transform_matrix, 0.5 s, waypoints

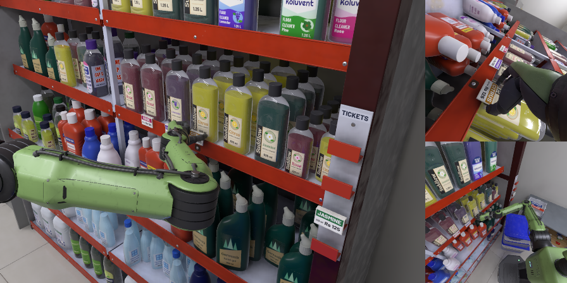R 565 -410 41, 83 -52 -21, 53 85 -3, 37, tips 16 12 124, 15 82 125, 7 45 63, -10 43 56. Base. Camera -418 -633 534, 87 15 -46, 17 -99 0
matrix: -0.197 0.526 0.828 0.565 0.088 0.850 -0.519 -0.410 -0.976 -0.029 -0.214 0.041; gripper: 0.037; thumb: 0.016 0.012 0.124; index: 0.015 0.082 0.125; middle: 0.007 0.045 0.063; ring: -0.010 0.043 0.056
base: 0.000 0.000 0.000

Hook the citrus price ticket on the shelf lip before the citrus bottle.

matrix: -0.162 0.507 0.847 0.571 0.082 0.862 -0.500 -0.414 -0.983 -0.012 -0.181 0.034; gripper: 0.022; thumb: 0.016 0.024 0.124; index: 0.016 0.070 0.125
